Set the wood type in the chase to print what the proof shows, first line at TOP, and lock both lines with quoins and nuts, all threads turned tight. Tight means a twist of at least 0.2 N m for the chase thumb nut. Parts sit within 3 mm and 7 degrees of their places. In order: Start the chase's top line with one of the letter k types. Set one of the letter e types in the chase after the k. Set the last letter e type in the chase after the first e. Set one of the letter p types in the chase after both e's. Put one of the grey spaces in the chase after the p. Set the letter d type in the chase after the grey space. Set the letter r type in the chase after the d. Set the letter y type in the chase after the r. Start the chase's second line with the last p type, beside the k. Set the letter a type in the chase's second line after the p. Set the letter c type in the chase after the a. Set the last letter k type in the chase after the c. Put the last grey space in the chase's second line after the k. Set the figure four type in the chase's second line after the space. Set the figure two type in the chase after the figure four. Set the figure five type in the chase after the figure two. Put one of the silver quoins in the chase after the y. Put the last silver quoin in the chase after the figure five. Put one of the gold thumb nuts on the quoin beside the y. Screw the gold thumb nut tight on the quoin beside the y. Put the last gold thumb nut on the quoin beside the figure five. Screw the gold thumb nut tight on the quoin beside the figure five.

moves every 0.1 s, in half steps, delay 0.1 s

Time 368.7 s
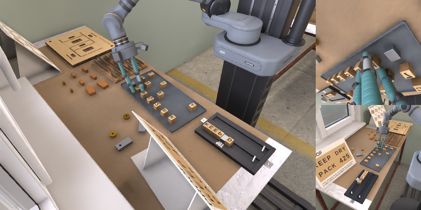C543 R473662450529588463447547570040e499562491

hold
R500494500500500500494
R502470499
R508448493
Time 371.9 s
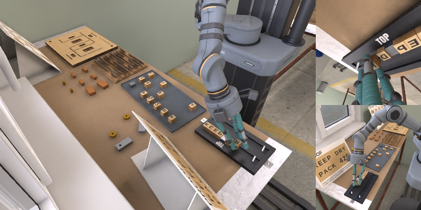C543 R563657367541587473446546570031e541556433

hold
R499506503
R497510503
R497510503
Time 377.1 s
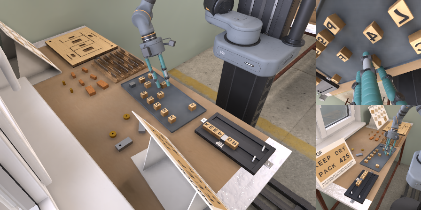C543 R502662457529588463447547570042e513548496

hold
hold
R500494500500500500494
R502470499
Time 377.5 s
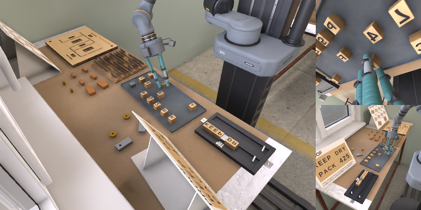C543 R502662457529588463447547570031e513548495

R507446491502500499500
R527446463
R546462434503498497505
R555482418502496495500
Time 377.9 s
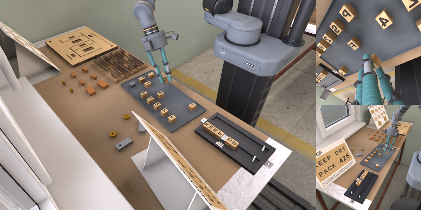C543 R506652452529589463447546571031e519541494

R556494414
R556500415501498497500
R559498417501498497500e524504449
R558500415501498496500
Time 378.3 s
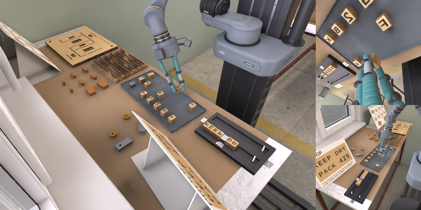C543 R519651433532589467446546571031e524539482

R556500415501498496500
R554500416501498497500
R556500415501498497500
R558498415
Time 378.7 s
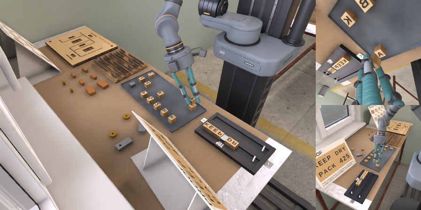C543 R532651414535588469446546571031e529540470

R556498415501500497500
R556498415501498497500
R556500414501498497500
R556500415501498497500
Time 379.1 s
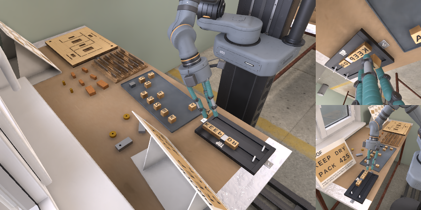C543 R545651395537588471446546571031e533541455

R556498415
R554500416499498498500
R554500416501498496500
R551506419
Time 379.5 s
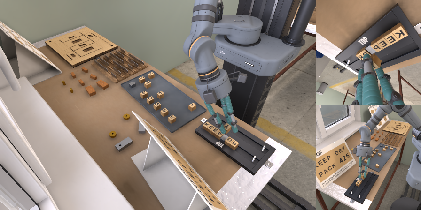C543 R558651376539588473446546570031e538544441

R546514428499500498500
R532528454
R513536478
R502526495
